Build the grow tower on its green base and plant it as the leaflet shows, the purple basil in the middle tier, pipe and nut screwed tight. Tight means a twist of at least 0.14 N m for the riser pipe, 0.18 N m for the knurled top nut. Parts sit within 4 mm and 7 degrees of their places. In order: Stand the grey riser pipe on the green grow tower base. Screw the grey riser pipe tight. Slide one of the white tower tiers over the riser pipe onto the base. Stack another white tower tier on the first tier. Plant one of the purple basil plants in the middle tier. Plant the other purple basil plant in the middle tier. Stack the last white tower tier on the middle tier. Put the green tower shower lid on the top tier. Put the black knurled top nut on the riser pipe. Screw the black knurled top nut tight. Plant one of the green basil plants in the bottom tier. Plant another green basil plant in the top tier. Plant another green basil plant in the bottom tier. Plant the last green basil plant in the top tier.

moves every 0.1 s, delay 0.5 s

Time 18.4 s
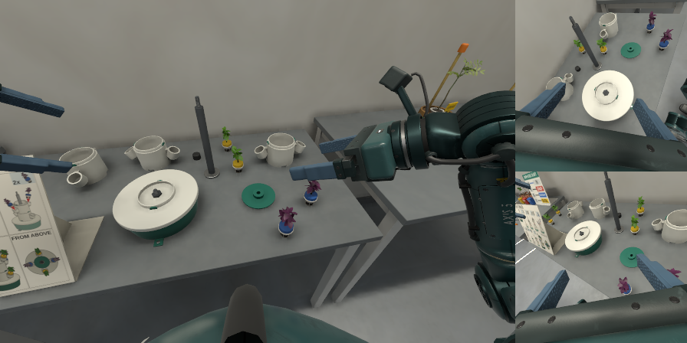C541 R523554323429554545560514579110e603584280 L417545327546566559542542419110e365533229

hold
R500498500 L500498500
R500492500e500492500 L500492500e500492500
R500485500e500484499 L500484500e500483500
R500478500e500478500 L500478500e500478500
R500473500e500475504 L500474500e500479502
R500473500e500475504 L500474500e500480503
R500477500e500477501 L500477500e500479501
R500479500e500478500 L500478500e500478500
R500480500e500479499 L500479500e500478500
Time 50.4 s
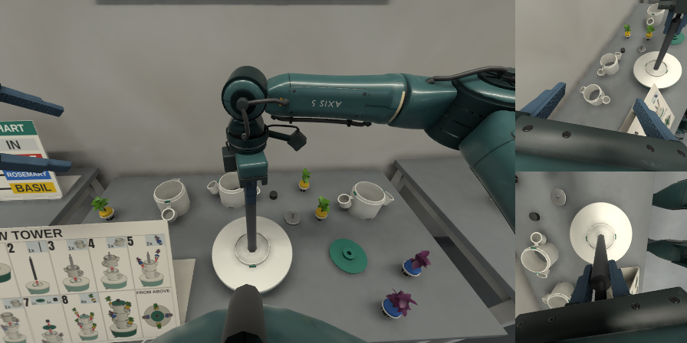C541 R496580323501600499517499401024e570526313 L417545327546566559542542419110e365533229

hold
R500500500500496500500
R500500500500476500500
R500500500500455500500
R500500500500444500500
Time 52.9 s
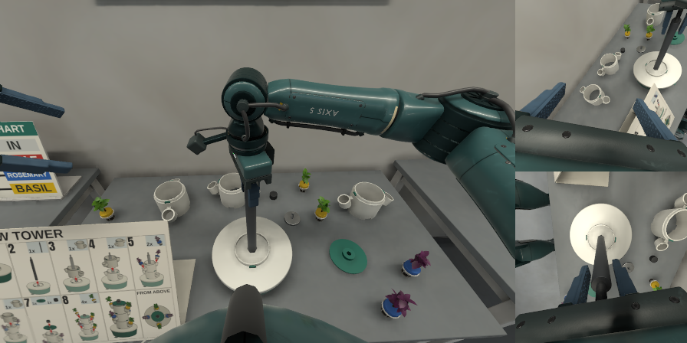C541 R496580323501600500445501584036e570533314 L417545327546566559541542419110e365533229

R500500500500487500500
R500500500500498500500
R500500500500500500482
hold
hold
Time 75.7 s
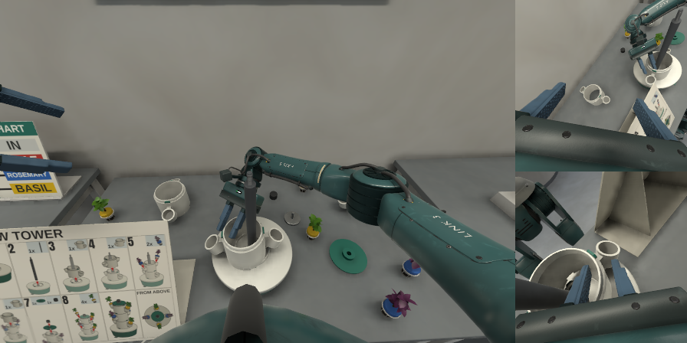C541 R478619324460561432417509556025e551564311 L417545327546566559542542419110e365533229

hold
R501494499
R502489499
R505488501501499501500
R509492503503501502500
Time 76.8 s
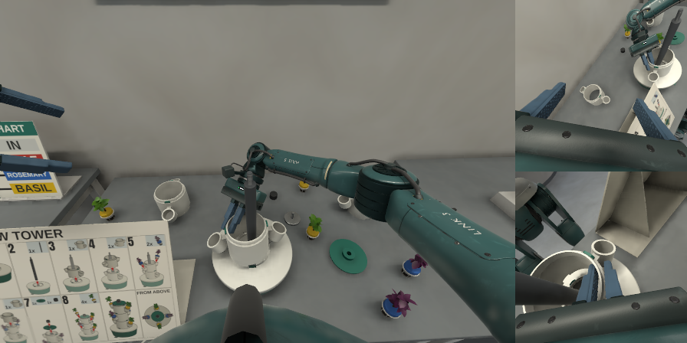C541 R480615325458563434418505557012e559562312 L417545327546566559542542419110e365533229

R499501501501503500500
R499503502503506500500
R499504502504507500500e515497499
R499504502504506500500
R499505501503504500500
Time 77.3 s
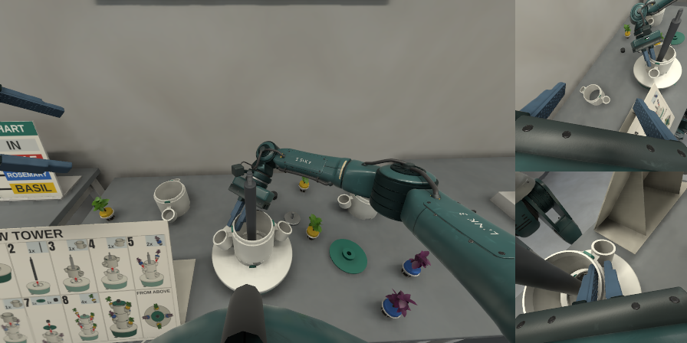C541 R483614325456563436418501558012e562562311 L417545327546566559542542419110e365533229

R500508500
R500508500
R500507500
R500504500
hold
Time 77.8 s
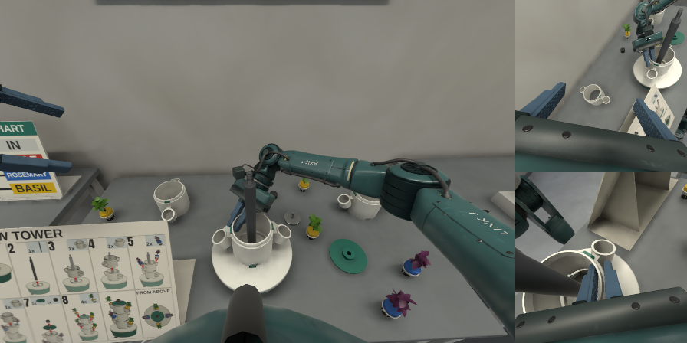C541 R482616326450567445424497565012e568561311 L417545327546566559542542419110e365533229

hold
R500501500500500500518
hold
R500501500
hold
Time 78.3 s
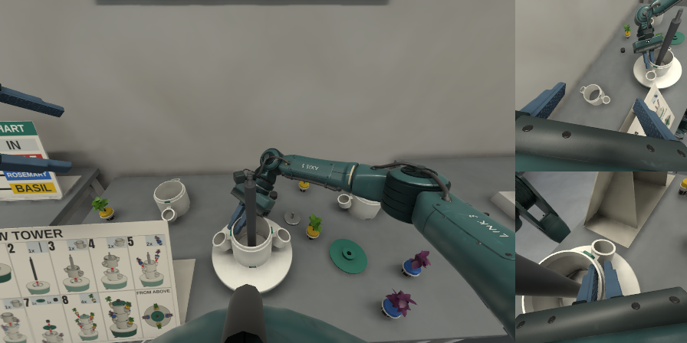C541 R482619326449567446425497566012e567563311 L417545327546566559542542419110e365533229

R501499501
R505491505
R509482509
R510472510
R509467509499501500500
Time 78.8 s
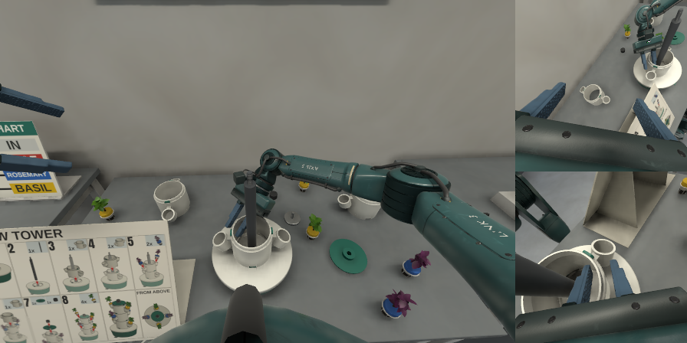C541 R482619326449567446425497566030e567563311 L417545327546566559542542419110e365533229

R512471510499508500500
R517480511499514500500
R521489513500518500500
R520495514499520500500
R520498514499520500500
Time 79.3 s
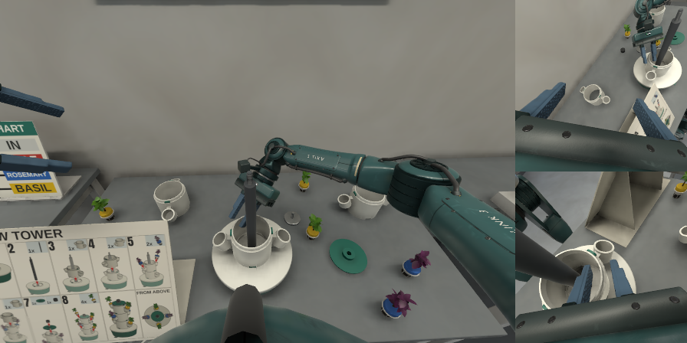C541 R486609330449567446425497566030e570558312 L417545327546566559542542419110e365533229

R521498513499520500500
R522497513499520500500e530492487
R522497514499520500504
R522497515499520500500
R522497514500520500500
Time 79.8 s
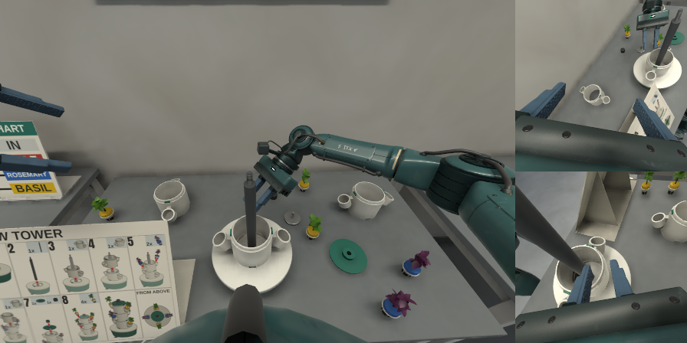C541 R496603337435567463449498586030e587555307 L417545327546566559542542419110e365533229

R522497514500520499500
R522497514499520499500
R522497514499520500500
R523497514500520500500
R523497514500520500500
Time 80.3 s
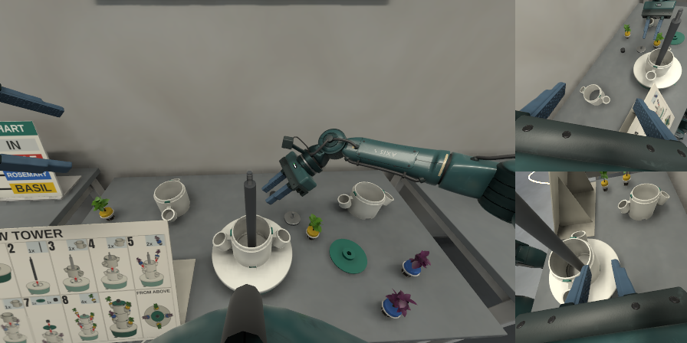C541 R507602344427567488484499599034e602551300 L417545327546566559542542419110e365533229

R524497514499520500500
R524497514499519500500
R524497514499519500500
R524497514500520499500
R523498513500519499500
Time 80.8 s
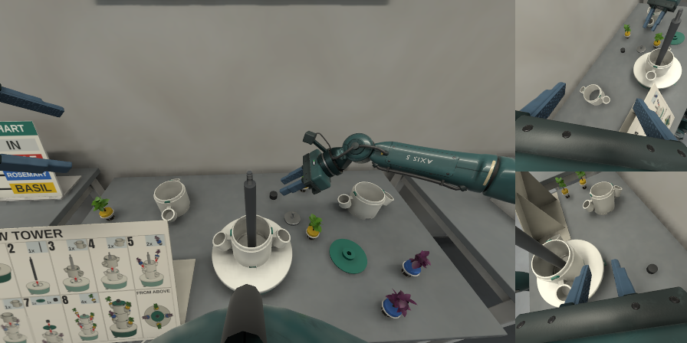C541 R519600352428568515521500598034e612547292 L417545327546566559542542419110e365533229

R514498508500512500500
hold
hold
R500500500
R502500501500502500500
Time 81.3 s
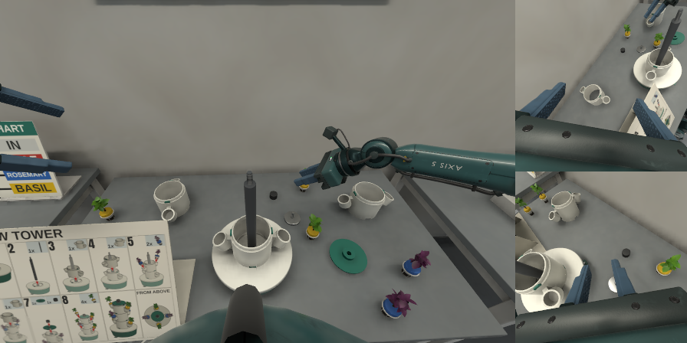C541 R531599359439569538553500585034e617542286 L417545327546566559542542419110e365533229

R510499506499508500500
R520498510499515500500
R525497513499520500500e505491494
R526498513500521500500
R525497513500520500500
R526498512499520500500
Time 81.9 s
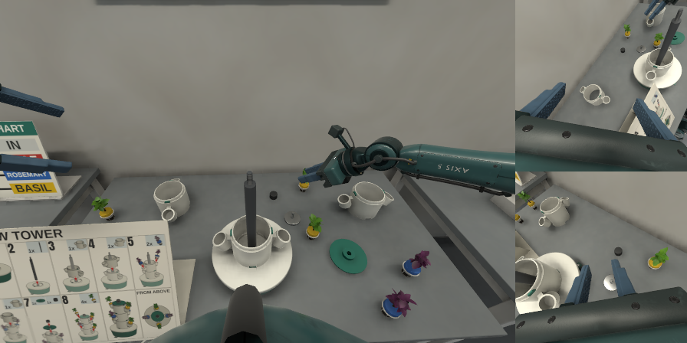C541 R533599360441569542559501581034e618541286 L417545327546566559542542419110e365533229

R527497513499521500500
R526497513499520500500
R526497512499520499500
R527498512499520499500
R526498512500520500500
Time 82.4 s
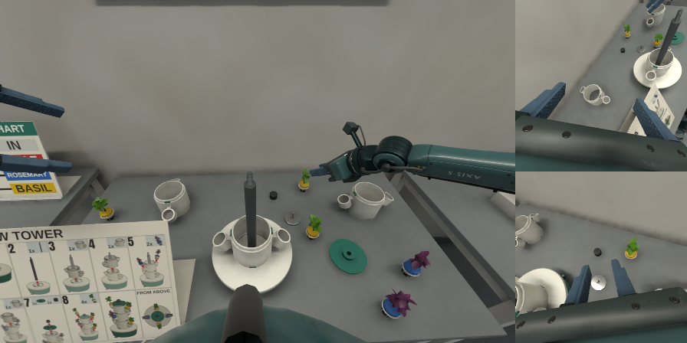C541 R546598367459570559583501556034e620539282 L417545327546566559542542419110e365533229

R527498511500520500500e498499503
R526499511500520500500e495498507
R526501511499520499500
R527504510499521499500
R527505510499521500500
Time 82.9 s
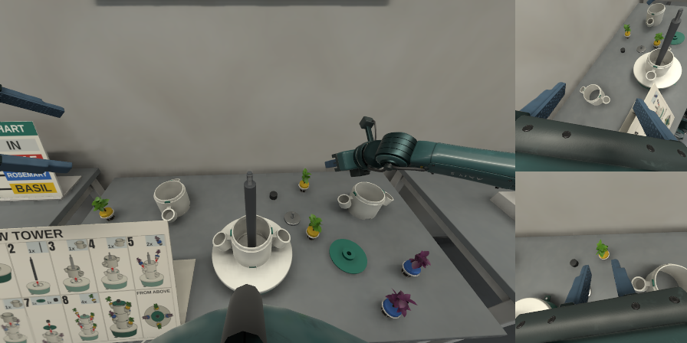C541 R560596374484571569597501523034e620541282 L417545327546566559542542419110e365533229

R526509509500520500500
R525512509500519500500
R526519509499520499500
R525526509499520499500
R522540507500517499500
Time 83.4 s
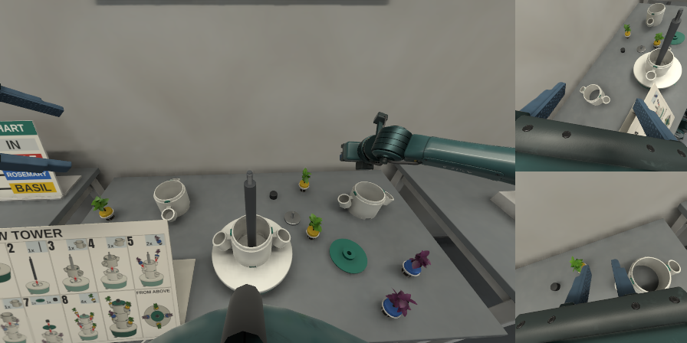C541 R574597379510571570599500486034e617541286 L417545327546566559542542419110e365533229

R517548505500513500500e483519513
R510547503500508500500e484518511
R504538501
R501524499
hold
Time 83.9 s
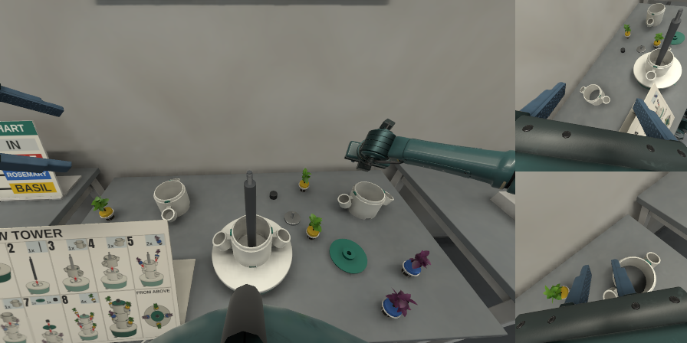C541 R588606384534572561588499452034e611547293 L417545327546566559542542419110e365533229

hold
hold
R501509502
R503519503
R502524503
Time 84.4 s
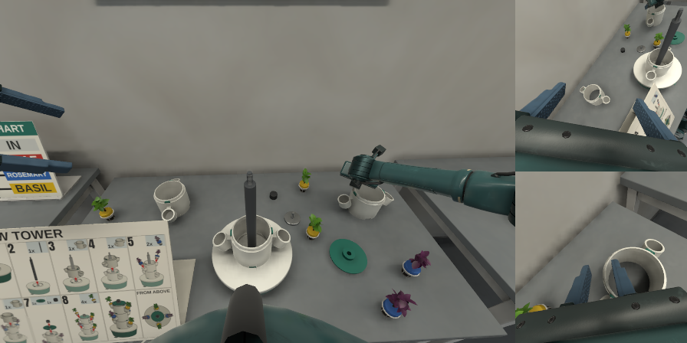C541 R591626385540571557582499443034e606554295 L417545327546566559542542419110e365533229

R502523503
R501520502
R501516501
R501509501
hold
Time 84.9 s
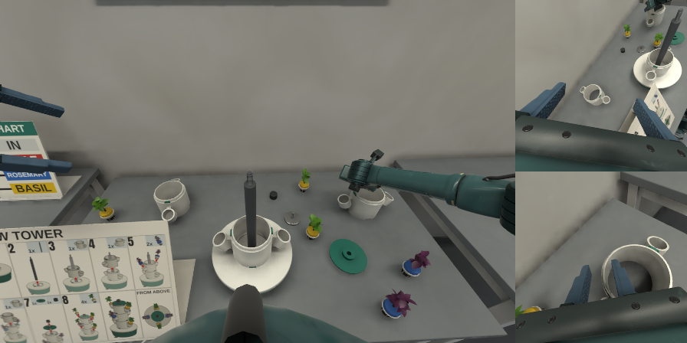C541 R592632386540571557582499443034e604557296 L417545327546566559542542419110e365533229

R500500500
R500500499500501500466
R500500500
R499500500500500500500
R500500500
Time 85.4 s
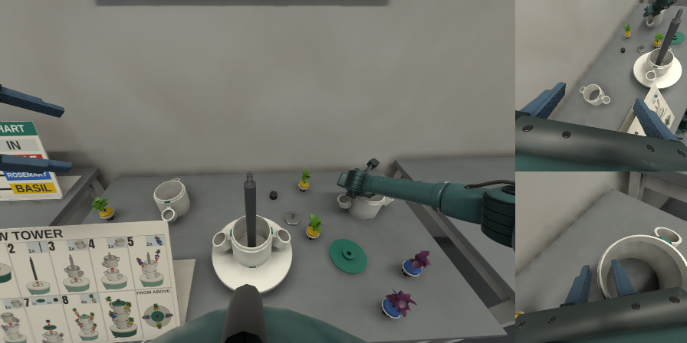C541 R593639387540571557582499443034e601561297 L417545327546566559542542419110e365533229

hold
hold
hold
hold
R500485500
R498469499500499500500
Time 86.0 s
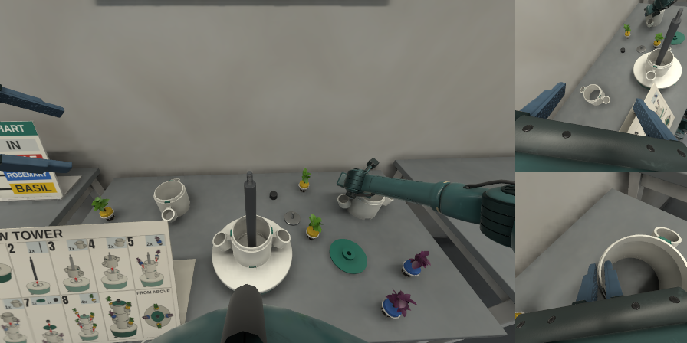C541 R592639386540571557582499443012e601561297 L417545327546566559542542419110e365533229

R491455496500497500500e517475494
R485451490500494500500e519473492
R477449487500491499500e519475489
R472452484500489500500e516477490
R469454482500488500500
R470454481500487500500
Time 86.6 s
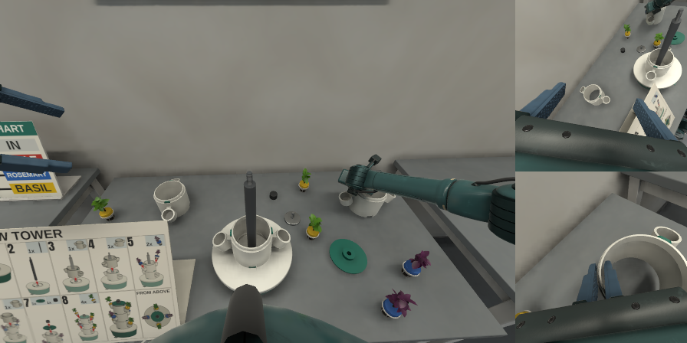C541 R592630386539571558583500444011e605555296 L417545327546566559542542419110e365533229

R469454481500487500500
R468455482500487500500
R466455481500487500500
R465456480499487500500e503481496
R464457478499486499500
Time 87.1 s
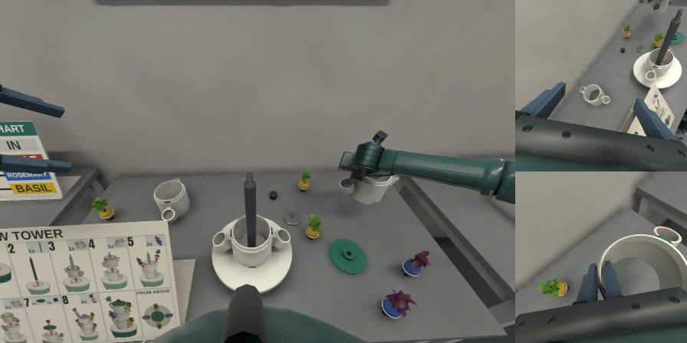C541 R579605378529571564592500460011e614544290 L417545327546566559541542419110e365533229

R463459478500485499500
R462461477500485500500
R461462477500484500500
R459464475500483500500
R457465474500483500500e494483505
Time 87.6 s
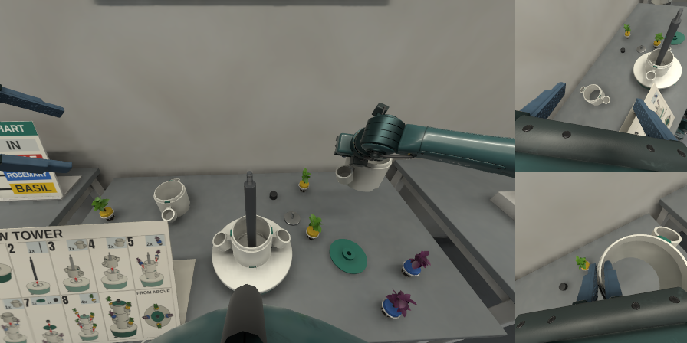C541 R562582368513571569598500482011e617535287 L417545327546566559542542419110e365533229

R457468473500483500500e490481507
R456470472500482500500e489483508
R455472471500481500500e487483509
R454475471500481500500
R453478470500481500500
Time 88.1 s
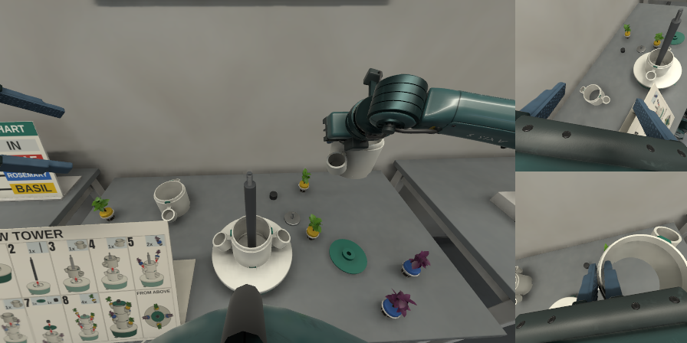C541 R542562356493571570599499511011e615528288 L417545327546566559541542419110e365533229

R452481469500481500500
R452485468500481500500
R452488467500480500500
R452492467500480500500e474489514
R453498468500481501500e473492514
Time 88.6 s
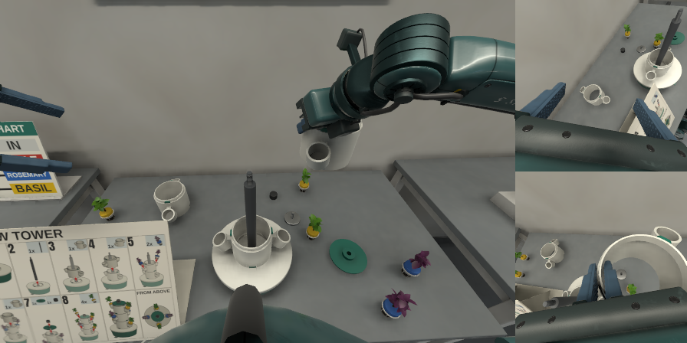C541 R519548341471571563591499543011e607519294 L417545327546566559542542419110e365533229

R463516474500485501500
R475535482500489500500
R488550491
R496555497500498500500
R500557499e499530506
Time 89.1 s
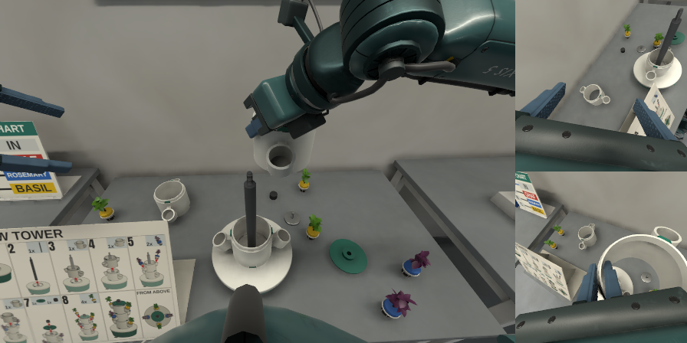C541 R493541324450572549570500571011e594513302 L417545327546566559541542419110e365533229

R501557500
R501556500
R501556500
R501549500e498533500
R500538500e498523500 Le500499500
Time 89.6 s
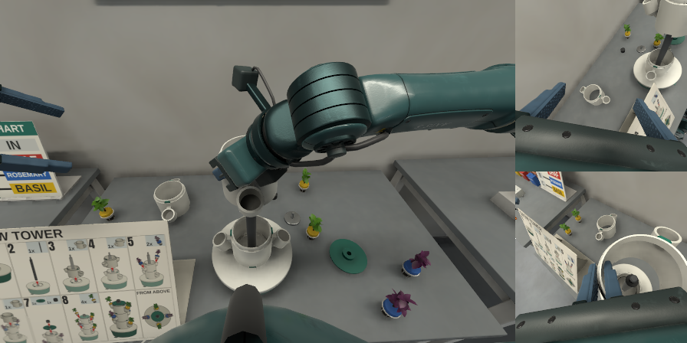C541 R484563317444571542560500580011e589526307 L417545327546566559542542419110e365533229

R500521499
hold
hold
hold
R500501500500500499500
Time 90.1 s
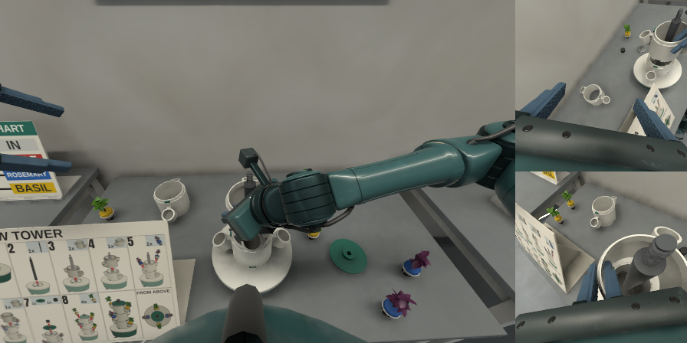C541 R484591317443571542560501580011e589544308 L417546327546566559542542419110e365533228

R500503500
R500505500
R500507500501501499500
R500508500
R500507500
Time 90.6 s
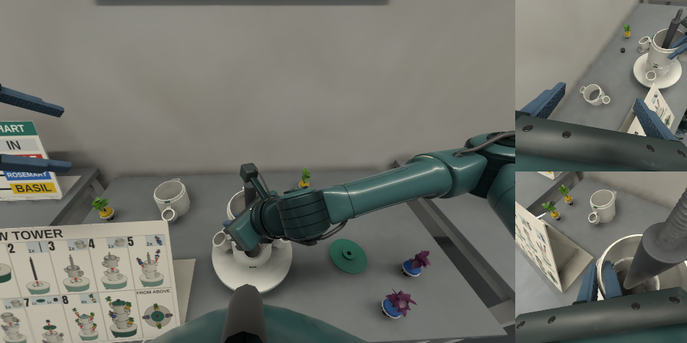C541 R484594317444571542560501580011e589545308 L417545327546566559542542419110e365533229

hold
R501501500
hold
R500500500
R500500500500500500519
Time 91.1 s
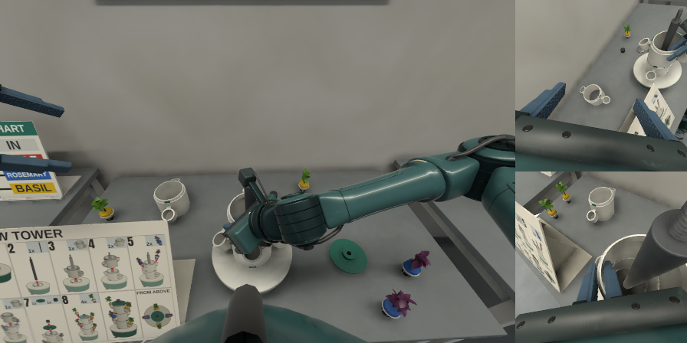C541 R484597317445571543561499579011e588547308 L417545327546566559542542419110e365533229

hold
hold
hold
R501499500
R506492496
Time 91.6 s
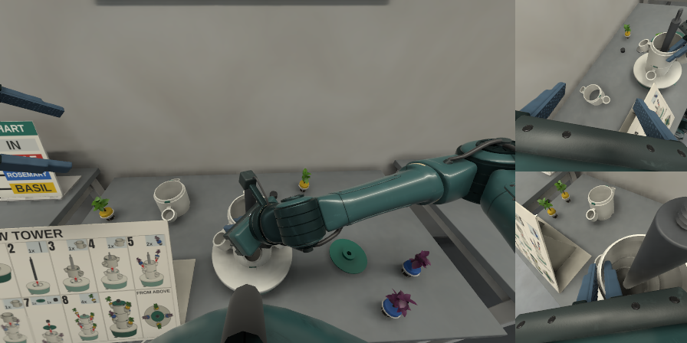C541 R484597317445571543561499579016e588548308 L417545327546566559542542419110e365533229

R510483492
R510473491e510477498
R508467494499501499500e505474499
R505465496498506498500e497473502 Le501497499
R503468497496511497500e487476506
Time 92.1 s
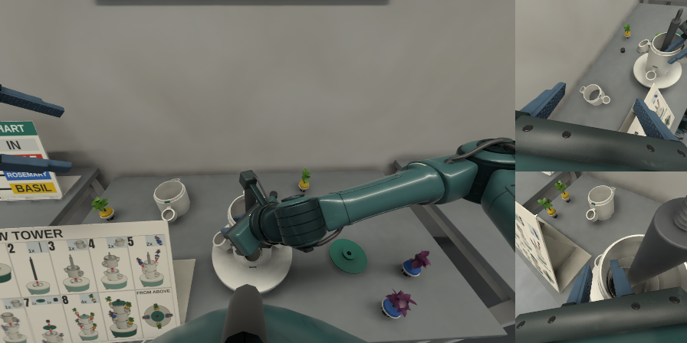C541 R485596316445571543561499579030e589547308 L417545327546566559542542419110e365533229

R502474498496516497500e479477508 Le499502501
R503479500496518497500
R506485501496519496500
R509488503497519497500
R513492503498519497500
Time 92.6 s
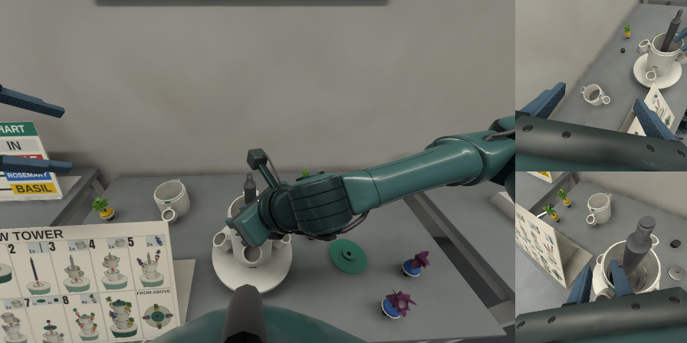C541 R489581313450574545567500574030e589536308 L418545327546566559542542419110e365532228

R515494503498519497500
R518497504499519498500
R520499505499519498500e496493500
R523502506500519498500e498493499
R524503506500520498500e498495499
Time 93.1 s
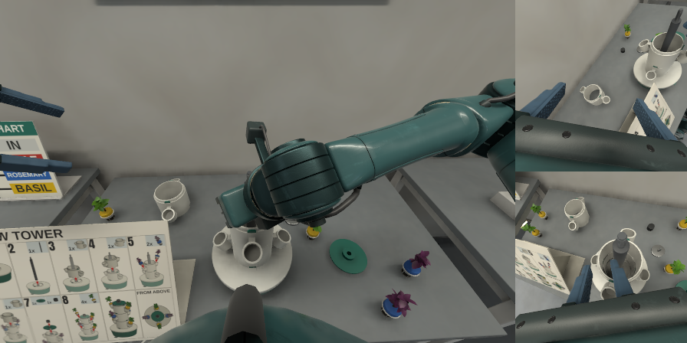C541 R493573314471579554588500548030e579527311 L417545327546566559542542419110e365533229

R526505506501520498500e502490498
R527506507501519498500e504486496
R530508507501519498500e505482494
R531510507501519499538e506484493
R532511507502519499500e506485493
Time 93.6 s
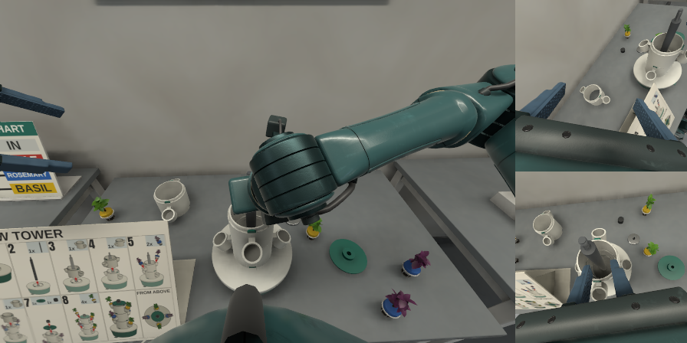C541 R504572316494580559599497515030e577524311 L417545327546566559542542419110e365533229

R533512506502520499500e507491495
R534513506502520499500e506489494
R536516506502519499500e508494494
R536518504502519499500
R537520502502519499500
